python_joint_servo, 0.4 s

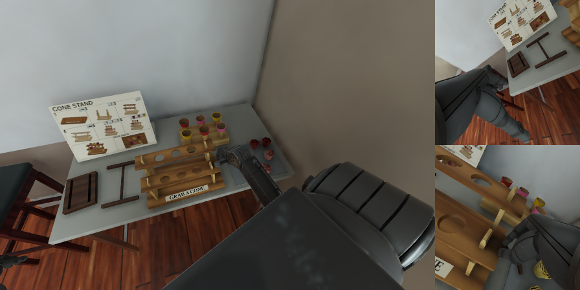R joints -11 12 7 112 14 -63 21, 444 -276 137, 8 22 -97, 95 -32 1, 0, tips 13 32 104, 13 50 105, 6 38 52, -9 35 47, -18 35 43. L joints -32 56 18 134 40 -65 30, 377 349 262, 0 0 -100, -100 0 0, 81, tips 13 10 103, 18 -89 104, 3 -89 105, -11 -90 102, -24 -88 86. Torso joints 931. Base. Head -34 52. Camera 114 -42 775, 51 -35 -78, -57 -82 0
right.servo_j([-0.186, 0.208, 0.127, 1.952, 0.239, -1.096, 0.368])
right.gripper.move(0.000)
right.move_thumb(0.013, 0.032, 0.104)
right.move_index(0.013, 0.050, 0.105)
right.move_middle(0.006, 0.038, 0.052)
right.move_ring(-0.009, 0.035, 0.047)
right.move_little(-0.018, 0.035, 0.043)
left.servo_j([-0.550, 0.980, 0.319, 2.331, 0.700, -1.126, 0.516])
left.gripper.move(0.081)
left.move_thumb(0.013, 0.010, 0.103)
left.move_index(0.018, -0.089, 0.104)
left.move_middle(0.003, -0.089, 0.105)
left.move_ring(-0.011, -0.090, 0.102)
left.move_little(-0.024, -0.088, 0.086)
torso.move(0.931)
base.move(0.000, 0.000, 0.000)
head.move(-0.602, 0.899)

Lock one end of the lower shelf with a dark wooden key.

right.servo_j([-0.186, 0.211, 0.119, 1.952, 0.235, -1.096, 0.377])
right.move_thumb(0.016, 0.042, 0.101)
right.move_index(0.015, 0.040, 0.101)
right.move_little(-0.018, 0.035, 0.042)
left.servo_j([-0.550, 0.980, 0.320, 2.331, 0.701, -1.127, 0.516])
head.move(-0.599, 0.900)
